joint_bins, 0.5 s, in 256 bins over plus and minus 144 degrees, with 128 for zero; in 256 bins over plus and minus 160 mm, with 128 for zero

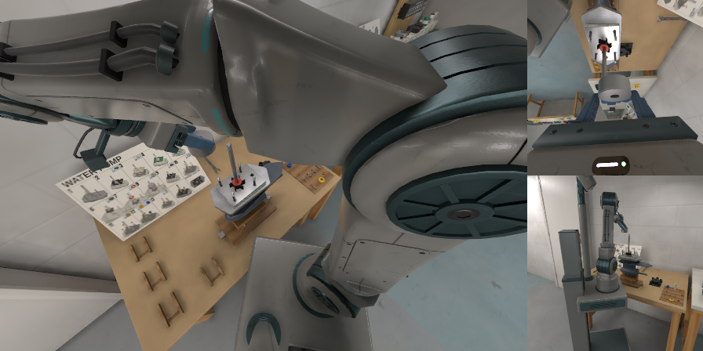R joints -54 6 29 92 -39 101 -63, 250 340 484, 53 -36 -77, 57 82 0, 58. Torso joints 464. Base. Head 9 55. Camera -5 161 740, 57 9 -82, 15 -99 0

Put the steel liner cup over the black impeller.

132 123 125 132 129 126 124 126 128 128 128 128 128 128
